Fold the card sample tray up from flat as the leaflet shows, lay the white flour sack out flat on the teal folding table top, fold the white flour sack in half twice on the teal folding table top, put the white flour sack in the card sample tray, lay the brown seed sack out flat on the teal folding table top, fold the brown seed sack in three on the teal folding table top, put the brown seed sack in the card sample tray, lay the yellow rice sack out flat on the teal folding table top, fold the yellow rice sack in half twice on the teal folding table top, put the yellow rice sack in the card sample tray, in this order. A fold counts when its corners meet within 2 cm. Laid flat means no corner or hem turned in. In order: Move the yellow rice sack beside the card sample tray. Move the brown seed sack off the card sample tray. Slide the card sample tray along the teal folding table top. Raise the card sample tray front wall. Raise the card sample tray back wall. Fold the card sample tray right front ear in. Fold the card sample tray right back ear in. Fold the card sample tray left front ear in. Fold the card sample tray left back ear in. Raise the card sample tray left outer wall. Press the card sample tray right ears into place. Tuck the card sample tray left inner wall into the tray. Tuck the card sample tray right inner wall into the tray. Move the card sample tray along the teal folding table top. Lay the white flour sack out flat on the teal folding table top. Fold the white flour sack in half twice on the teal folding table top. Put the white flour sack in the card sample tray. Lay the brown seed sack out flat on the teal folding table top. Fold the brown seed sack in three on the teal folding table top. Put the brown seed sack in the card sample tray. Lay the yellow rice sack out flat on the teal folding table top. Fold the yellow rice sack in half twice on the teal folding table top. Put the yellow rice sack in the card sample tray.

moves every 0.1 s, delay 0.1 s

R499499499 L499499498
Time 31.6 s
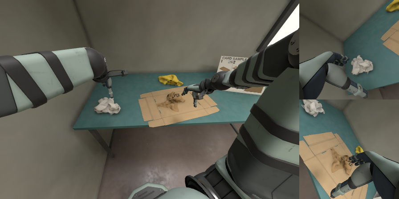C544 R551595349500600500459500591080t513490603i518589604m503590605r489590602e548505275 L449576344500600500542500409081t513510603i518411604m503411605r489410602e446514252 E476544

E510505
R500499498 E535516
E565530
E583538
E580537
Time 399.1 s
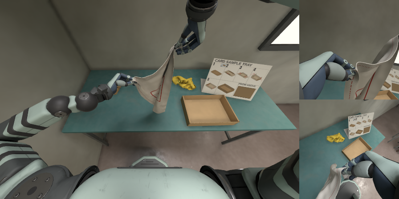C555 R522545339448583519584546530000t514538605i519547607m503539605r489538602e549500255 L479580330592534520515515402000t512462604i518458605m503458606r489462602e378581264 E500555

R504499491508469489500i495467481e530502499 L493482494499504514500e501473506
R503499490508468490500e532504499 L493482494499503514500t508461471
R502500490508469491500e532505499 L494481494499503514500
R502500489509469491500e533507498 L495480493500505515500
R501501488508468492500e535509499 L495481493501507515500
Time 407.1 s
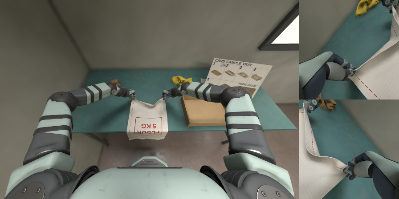C555 R527666368486598486467509594000t514544603i519548607m503539605r489538602e578577304 L464667366514598487471491405000t511460603i518458605m503459606r489462602e413582300 E500555

R500500500 L500500500
R501500500
L500499499
hold
hold
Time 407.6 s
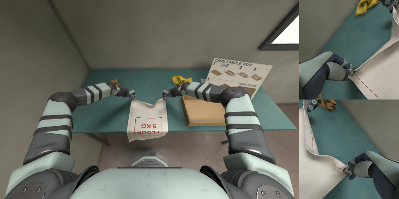C555 R528667368486598486467509594000t514544603i519548607m503539605r489538602e578577304 L463667366514598487471491405000t511460603i518458605m503459606r489462602e413582300 E500555

hold
hold
hold
B502500500
B508500500
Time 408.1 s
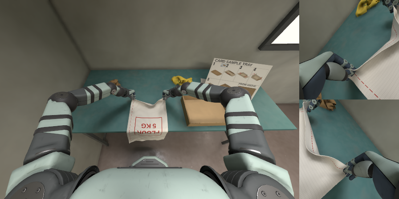C555 R528667368486598486467509594000t514544603i519548607m503538605r489538602e578577304 L463667367514598487471491405000t511460603i518458605m503459606r489462602e413582300 E500555

B518500500
B528500501
B535500501
B540500501
B544500501
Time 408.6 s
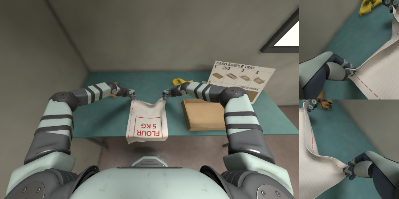C555 R528667369486598486467509594000t514544603i519548607m503538605r489538602e577578305 L463667367514598487471491405000t511460603i518458605m503459606r489462602e414582301 E500555

B543500501
B540500501
B536500501
B529500501
R500498498 B520500500
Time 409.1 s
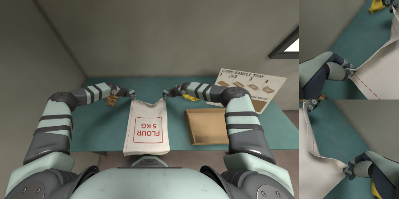C555 R528667367486598486467509594000t514544603i519548607m503539605r489538602e578577304 L463667366514598487471491405000t511460603i518458605m503459606r489462602e413582299 E500555

B511500500
hold
hold
hold
hold
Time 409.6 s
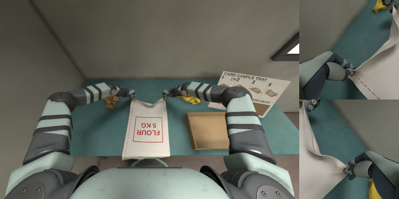C555 R528666367486598486467509594000t514544603i519548607m503539605r489538602e578577304 L463667366514598487471492405000t511460603i518458605m503459606r489462602e413582300 E500555

hold
hold
hold
hold
hold
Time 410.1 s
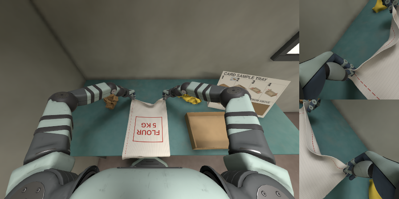C555 R528667368486598486467509594000t514544603i519548607m503539605r489538602e578577304 L463667366514598487471491405000t511460603i518458605m503459606r489462602e413582300 E500555

hold
hold
hold
hold
hold
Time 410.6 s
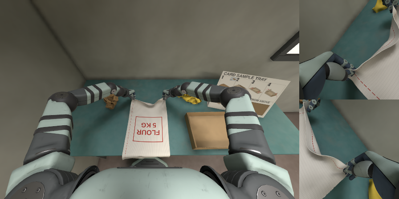C555 R528666368486598486467509594000t514544603i519548607m503539605r489538602e578577304 L463667367514598487471491405000t511460603i518458605m503459606r489462602e413582300 E500555

hold
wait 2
Le505496503
Le508489505
L501499498e510486506
Le512485506
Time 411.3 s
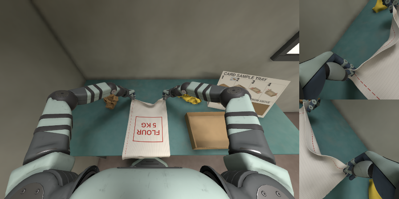C555 R528666368486598486467509594000t514544603i519548607m503539605r489538602e578577304 L463667367514598487471491405000t511460603i518458605m503459606r489462602e414580301 E500555

Le514486507
Le515486507
L500500498e515487505
Re497500501 Le516489505
Le518489505
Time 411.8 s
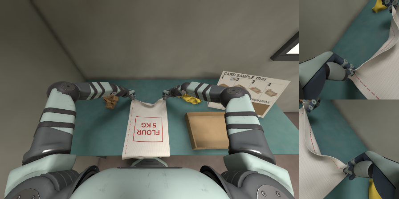C555 R528667368486598486467509594000t514544603i519548607m503539605r489538602e578577304 L464667366514598487471492405000t511460603i518458605m503459606r489462602e421571304 E500555

L499500498e519491505
Le514494503
R500500498e491493504
Re486486506
Re484485506
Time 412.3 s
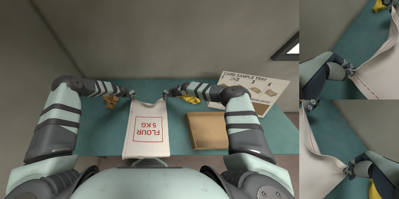C555 R528667368486598486467509594000t514544603i519548607m503539605r489538602e576575305 L463668366514598487471492405000t511460603i518458605m503459606r489462602e427566305 E500555

R500500498e483488505 Le501503500
R501499498e483489505
Re482491505
R501499499e481491504
R501500498e478492504
